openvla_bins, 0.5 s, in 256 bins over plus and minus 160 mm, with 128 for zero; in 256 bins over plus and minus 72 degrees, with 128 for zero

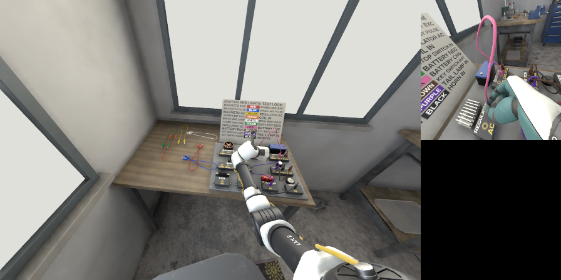R 286 68 849, 2 13 99, 100 9 -3, 0, tips 16 39 123, 17 54 124, 7 43 70, -9 40 62, -21 39 56. Base. Camera 666, 2 -77 -64

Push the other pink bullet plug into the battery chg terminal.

128 131 130 128 128 128 1 126 119 134 126 136 135 128 128 124 128 128 125 127 129 125 128 128 128
